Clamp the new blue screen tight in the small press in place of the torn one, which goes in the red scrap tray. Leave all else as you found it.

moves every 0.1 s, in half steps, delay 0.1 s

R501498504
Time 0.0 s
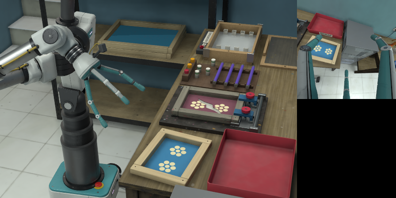C531 R471701572568563462444512418175t500404700i583548700m417548700e342690579

R505498507502500500500t500506500i495497500m505497500
R512500514504502499500t500512500i490494500m510494500
R528504526510506499500t500512500i490494500m510494500
R546508540518510497500t500511500i491495500m509495500
R562512554524514497500t500511500i490495500m510495500
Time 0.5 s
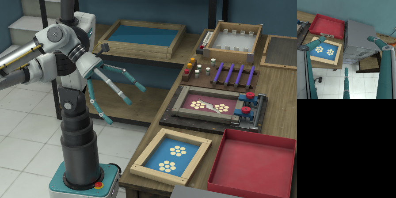C531 R475702576567564464441517421152t500418700i571541700m429541700e348687574

R576516564530516496500t500511500i490495500m510495500
R585518569532518495500t500511500i491495500m509495500e654494407
R587518572534518495500t500511500i491494500m509494500e679516412
R589518574533518493500t500511500i491494500m509494500e693540424
R588518576535518493500t500501500i499499500m501499500
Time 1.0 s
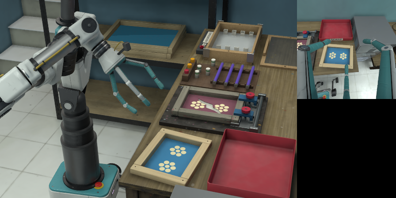C531 R492707590565570471433536435116t500437700i556532700m444532700e385687555

R586516577535518493500t500513500i484491500m516491500
R586516577534518495500t500502500i498499500m502499500
R586518577534518495500t500502500i498499500m502499500
R586518577534518495500e633534513
R583520575533518493500
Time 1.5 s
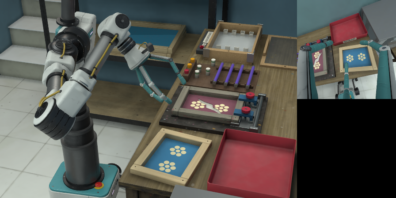C531 R513712608565574483427555459105t500441700i551529700m449529700e427698552

R583518575533518493500
R585520573533518493500
R585520573534518495500
R585520573534518495500
R583520575533518493500
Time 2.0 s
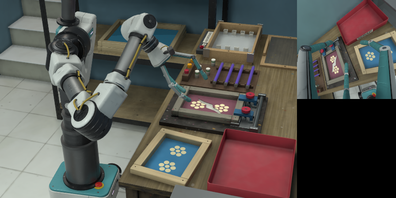C531 R532717625566575493425564486105t500441700i551529700m449529700e450705560

R583520575533518493500
R583520573535518493500
R578518568533518493500
R572516563529516494500
R556514551521512495500
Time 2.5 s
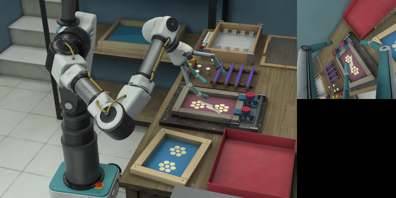C531 R549721639568573501427567510105t500441700i551529700m449529700e466713570

R540510537516508496500
R521504521510504497500
hold
R501498506
hold
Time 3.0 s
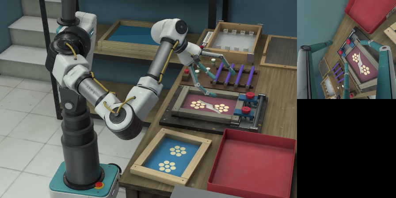C531 R554723644569572504429568518105t500441700i551529700m449529700e469715573

R499498504500500500500
hold
R498496502
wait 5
R497496505
hold
hold
hold
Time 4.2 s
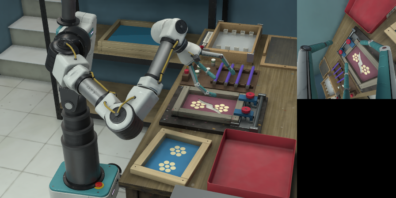C531 R554723644569572504428568518105t500441700i551529700m449529700e469715573

R503500508502506502500t500502500i498499500m502499500
R510502513503512506500t500508500i493496500m507496500
R521508523508520511500t500511500i490495500m510495500
R533514532510528517500t500511500i490494500m510494500
R542520540515538522500t500512500i490494500m510494500e565474557
R549524546516546526500t500512500i490494500m510494500e569452561
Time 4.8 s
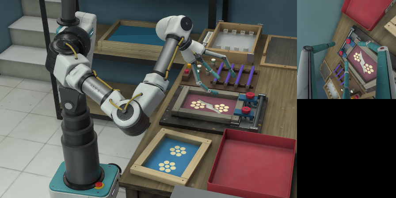C531 R558725647564577500427561531081t500453700i541524700m459524700e479714582

R553524547516550526500t500511500i490494500m510494500e565438561
R553526547518550526500t500511498i486492497m514492497e559438562
R555526545518550528500t500502499i498499499m502499499e556438569
R555526545518550528500t500499500i501500500m499500500e550440570
R557526544518552528500t500498501i503502501m497502501e549450578
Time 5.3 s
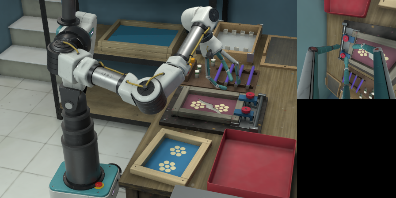C531 R569732656544589490434539564051t500468699i527516698m473516698e493700597

R557526542518552526500e546470584
R559526542520550525500
R557526542520550525500
R557528542518550526500
R554528541518550526500
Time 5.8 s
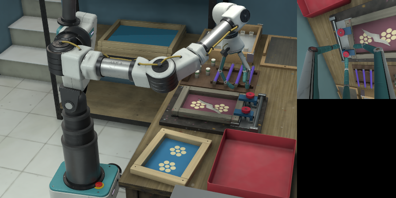C531 R580739666519598491458516589054t500467700i529517699m471517699e503695618

R550526537516546524500
R543522532515540520500
R532518524510530515500
R520512515507520509500
hold
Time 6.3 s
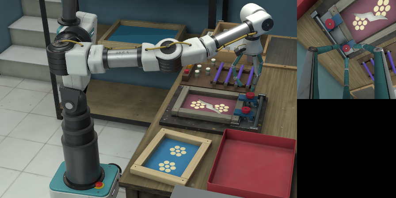C531 R589745673501600499486501599054t500467700i529517699m471517699e507689641

hold
R498500500500502498500
hold
hold
R496498503
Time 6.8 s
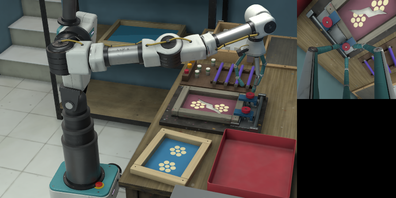C531 R590745674500600500489500599054t500467700i529517699m471517699e507689642

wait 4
R494498503
hold
hold
hold
R496506501t500503500i498499500m502499500
R496514501t500505499i495497499m505497499
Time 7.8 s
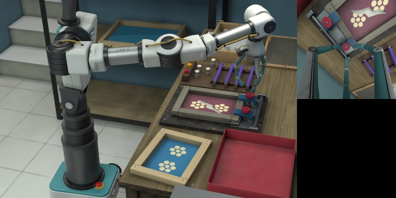C531 R590745674500600500489500599054t500467700i529517699m471517699e507689642

R496528499t500514497i484490496m516490496
R496536501t500503500i497498500m503498500
R496538501t500496501i504502501m496502501
R496534503i509505503m491505503
R496526503
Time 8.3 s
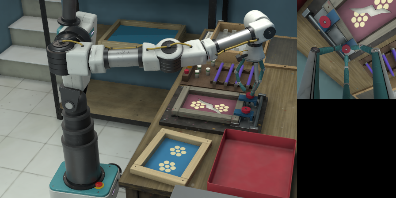C531 R590753673500600500489500599046t500470699i525514699m475514699e507694640

R496516503
hold
R496502503
hold
hold
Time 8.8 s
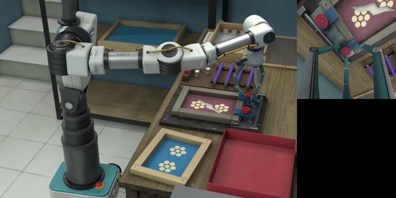C531 R590756673500600500489500599048t500470699i527515700m473515700e507695639

hold
Rt500502500i497498499m503498499
R498500502500496500500t500508500i492496499m508496499
R498500502500478500500i494497500m506497500
R498500502500452500500t500510498i487493497m513493497
R496498503500420500500t500501500i499500500m501500500
R496498503500394500500t500499500
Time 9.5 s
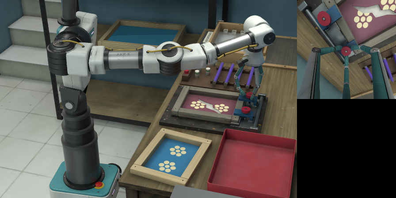C531 R590756673500600500472500596030t500478699i518511699m482510699e507695640

R496496503500380500500t500515496i482489494m518490494
R496498503500376500500t500531488i462478482m538478482
R499496504500374500500t500541481i451471471m549472471
R499496504500374498500t500540482i452473472
R497496507500372498500t500538483m547471471
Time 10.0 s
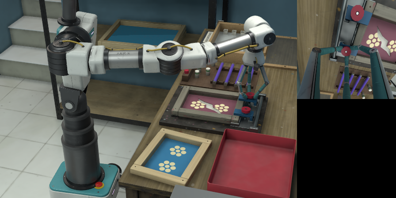C531 R590756673499600500407499538026t500481698i517509698m484511698e507694641

R495496505500372498500i451475472m546469472
R495496505500372500500
R495496505500374500500
R495496507500374500500
R495496505502372500500
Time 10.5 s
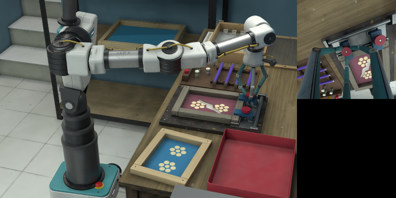C531 R590756673500600499416499446026t500481697i517509698m484511698e507694640

R495496505502372500500
R495496505502376500500t500537484i450476472
R495496505500392500500
R495496505500414500500
R495496505500446500500m547468471
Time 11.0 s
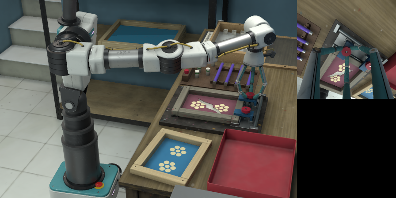C531 R590756673500600500490500401026t500481697i516510698m483511698e507693640

hold
hold
hold
hold
R492496503502496500500t500519493i473487489m525483489
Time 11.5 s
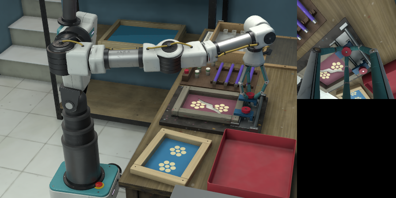C531 R590756673500600499507499400026t500481697i516510698m483511698e507693640

R492496503502490500500t500501500i500500501m500500501
R494496503500488500500t500499500i501500500m499500500
R494498503500490500500t500498500i501500500m499500500
R494498503500492500500i500500499m499500499
Rt500498500i501500500m498500500
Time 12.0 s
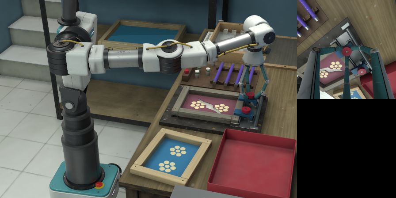C531 R590756674500600500515500401032t500478698i519513699m481512699e507693639

R496492503500504500500t500493501i507503500m493503500
R496484501500516500500t500492501i508503500
R496474499500534500500t500494501
R495466491500552500500i502501500
R491462481500576500500m499500501
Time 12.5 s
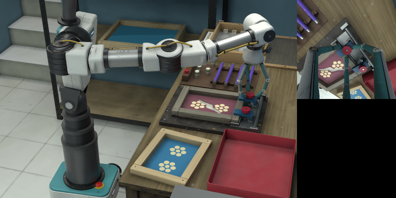C531 R590753673500600500498500400048t500470699i527516699m474515699e507692639

R488464469500596500500e497496476
R482472458500612500500
R479480449500620500500
R477486441500626500500
R475492439500628500500
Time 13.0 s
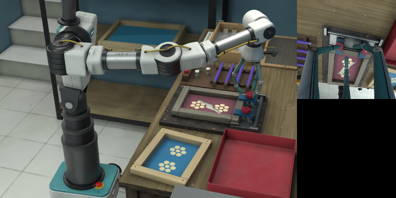C531 R587747663500600500426500433048t500470699i527516699m473515700e505692628

R475498439500630502500
R475502439500628502500
R478506443500622502500
R481512450498614500500
R485520464498600500500
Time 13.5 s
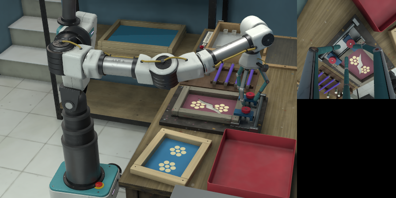C531 R582748650500600500402500521048t500470699i527516699m473515700e502696615

R489526477498584500500e494530485
R492528489500566500500
R496530499500552500500
R498522500500536500500
R498514502500524500500
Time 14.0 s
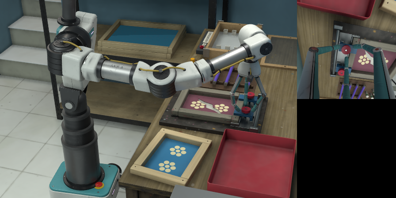C531 R581754646500600500424500565048t500470699i527516699m473515700e500702612

R498506502500512500500
hold
hold
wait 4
R500496502
hold
